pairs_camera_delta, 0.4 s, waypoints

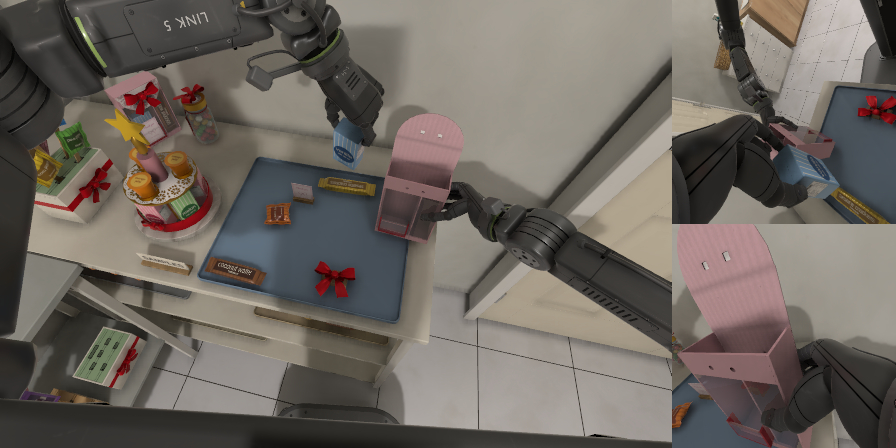R 176 -37 621, -80 13 59, 30 -76 57, 42, tips 12 11 104, 17 66 105, 4 66 106, -10 66 102, -23 61 92. L 24 -140 499, 2 21 98, -82 -56 14, 27, tips 13 -11 105, 13 -64 105, 5 -38 53, -9 -35 47, -18 -35 43. Base. Head 3 56. Camera 630, 0 -56 -83

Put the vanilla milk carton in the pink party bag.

R: position x=-1 y=+0 z=-1 grip=-14 thumb thumb_x=+2 thumb_y=+31 thumb_z=-8 index index_x=-1 index_y=-17 index_z=-3 middle middle_x=+0 middle_y=-11 middle_z=-3 ring ring_x=+0 ring_y=-5 ring_z=-1 little little_x=+0 little_y=-1 little_z=+0 | L: position x=+32 y=+1 z=-25 rotation rx=-10.5 ry=-2.6 rz=-14.9 grip=-15 thumb thumb_x=+0 thumb_y=-11 thumb_z=-1 index index_x=+1 index_y=+11 index_z=-2 middle middle_x=+0 middle_y=+0 middle_z=+0 ring ring_x=+0 ring_y=+1 ring_z=+1 little little_x=+1 little_y=+2 little_z=+2 | base forward=+0 left=-1 turn_left=+0.0
